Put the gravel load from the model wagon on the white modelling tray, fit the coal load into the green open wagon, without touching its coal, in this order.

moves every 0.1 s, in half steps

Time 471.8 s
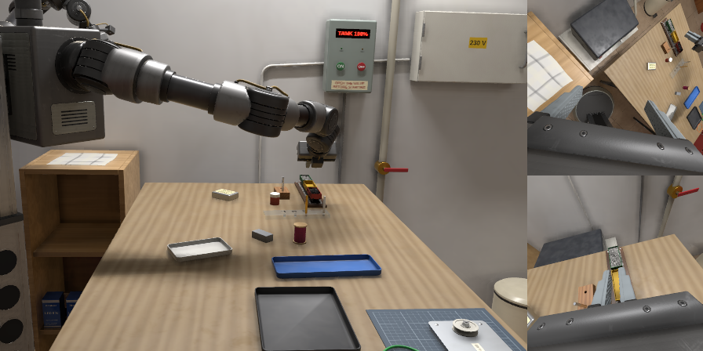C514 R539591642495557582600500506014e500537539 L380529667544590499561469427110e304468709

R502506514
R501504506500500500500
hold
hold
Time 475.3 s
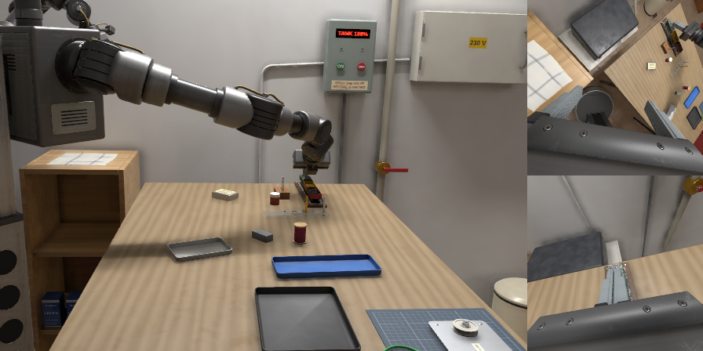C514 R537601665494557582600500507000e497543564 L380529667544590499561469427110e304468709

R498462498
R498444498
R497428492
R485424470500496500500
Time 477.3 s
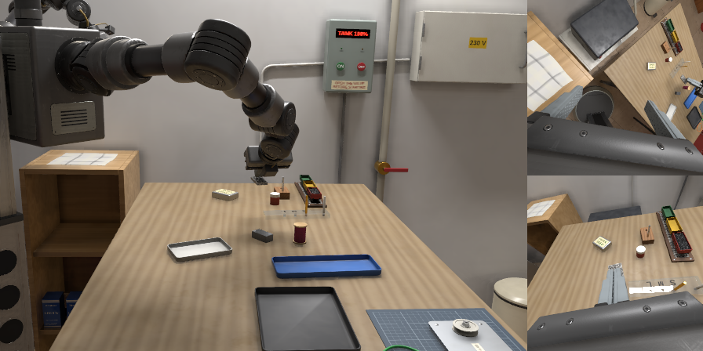C514 R498584583478558578596500527000e479506486 L380529667544590499561469427110e304468709

R448504391500490502500
R448504391500492502500
R448502391500492500500
R448504391500492500500
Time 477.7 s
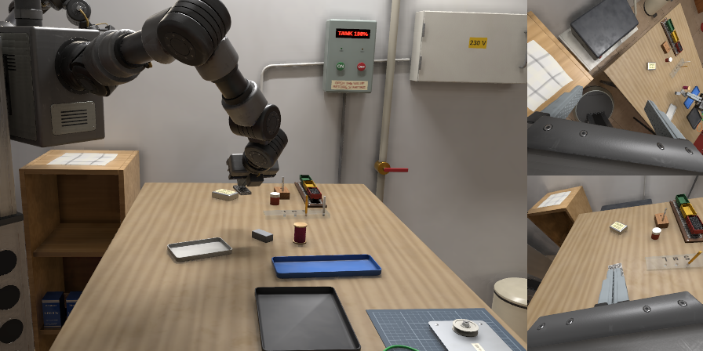C514 R488585562474558577595500532000e469495479 L380529667544590499561469427110e304468709

R448506391500492500500e460460480
R450516395500492502500e467472481
R451524397500492502500
R451534399500492500500
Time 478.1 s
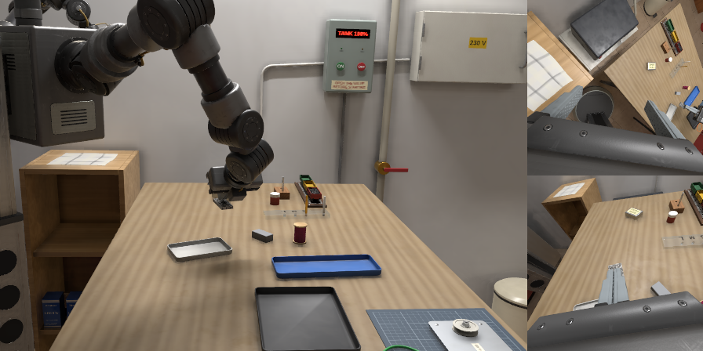C514 R476588537469557576593500538000e462488475 L379529667544590499561469427110e304468709

R454542402500492500500
R460542415500492500500
R466538430
R476528451498496500500
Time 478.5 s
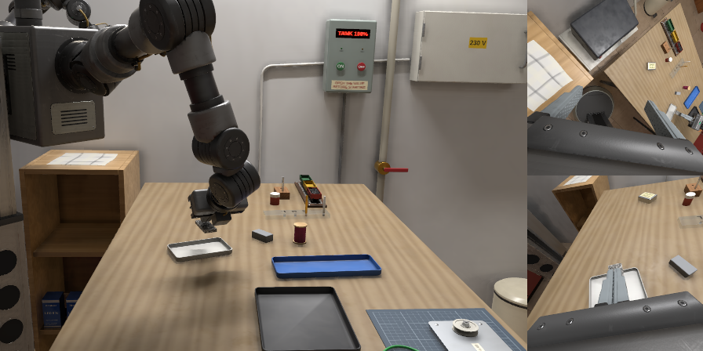C514 R468596521466557575591500541000e463490475 L380529667544590499561469427110e304468709

R485518468
R492508485500498500500
hold
hold
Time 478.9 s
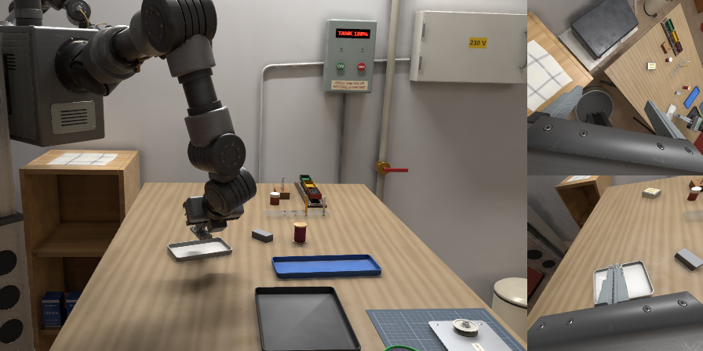C514 R467598518465557574591500542000e463492475 L380529667544590499561469427110e304468709

R500500500
hold
R499506504
R496516511
R493526517
R491532522
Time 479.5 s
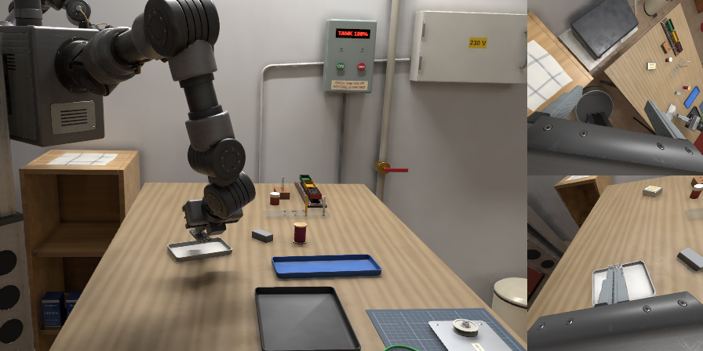C514 R466600520465557574591500542000e465494475 L380529667544590499561469427110e304468709

R491532520
R494530513
R497524507
R500522502
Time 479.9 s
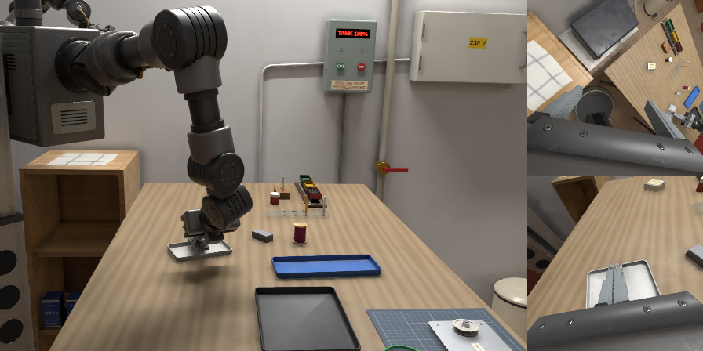C514 R465606523465557574591500542000e468499476 L380529667544590499561469427110e304468709

R500516500500500500513
hold
hold
hold
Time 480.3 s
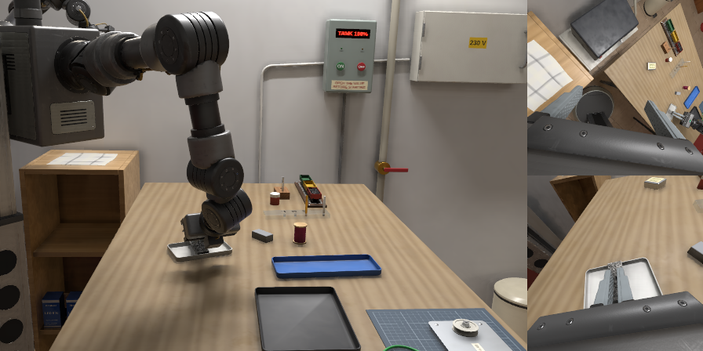C514 R465608523465557574591500542014e469501477 L379529667544590499561469427110e304468709

hold
hold
hold
R500500500
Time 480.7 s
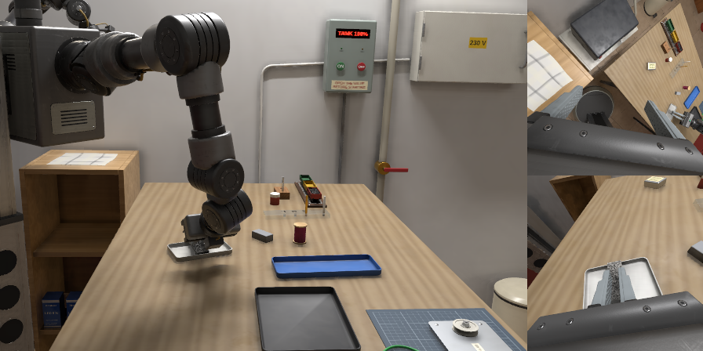C514 R465608523465557574591500542014e469501477 L379529667544590499561469427110e304468709

hold
hold
R501490496
R503476491
R506460487e478462491
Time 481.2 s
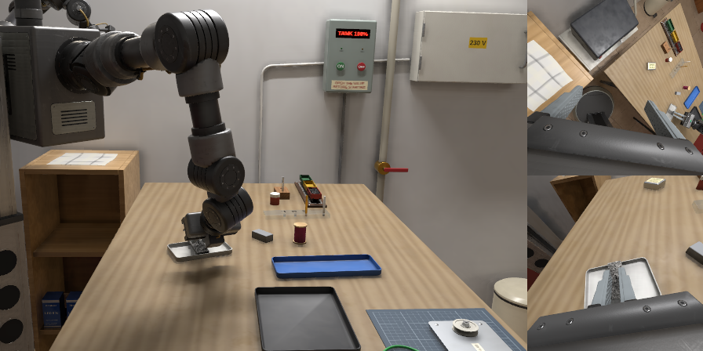C514 R465606522465557574591500542014e468499476 L380529667544590499561469427110e304468709

R509448480e472456488
R516430475e466442491
R525418478e465434496
R544424507500504500500e471446499
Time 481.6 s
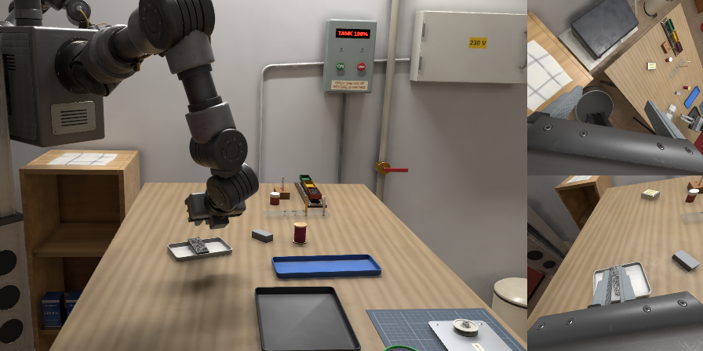C514 R469593518466557574591500542014e462488475 L380529666544590499561469427110e304468709

R560444545500508500500e486474500
R571472576500510500500e504504501
R573490589500510500500e517522503
R572498594500510500500e525532506
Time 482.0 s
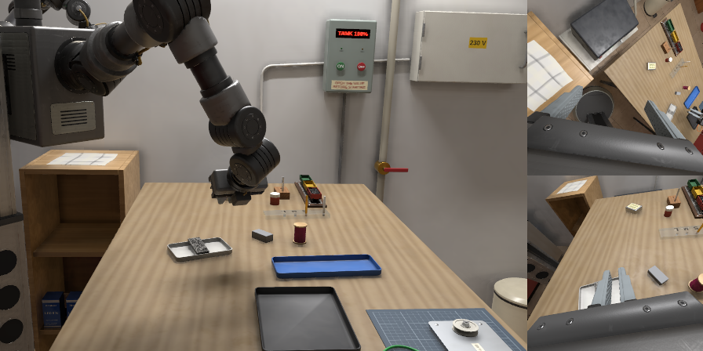C514 R482586530470558576593500537014e461487475 L379529667544590499561469427110e304468709

R572500594500510500500
R572500594500512500500
R570500594500512500500
R572500596500512500500
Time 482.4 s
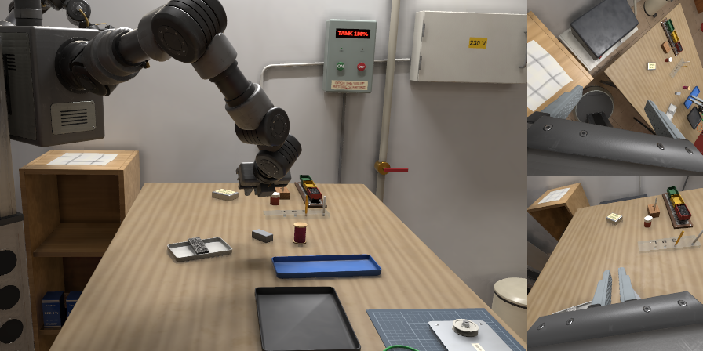C514 R496586549475558578595501530014e468495478 L380529667544590499561469427110e304468709

R572500594500512498500
R572500594500512498500
R570498594500512498500
R570498594500510500500
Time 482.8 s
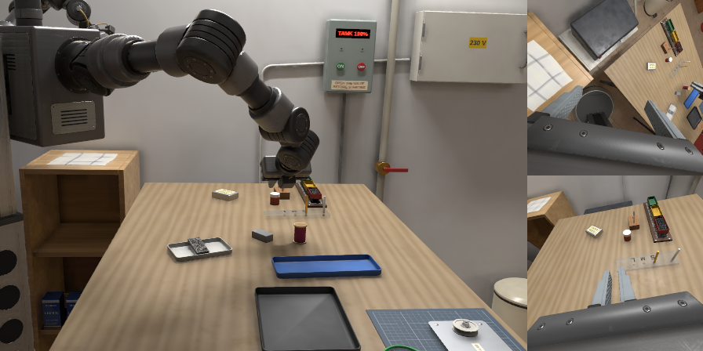C514 R510586568481558579597500523014e477504484 L380529667544590499561469427110e304468709

R570500592500510500500
R572504594500512500500
R574510591502512498500
R573518587502512498500
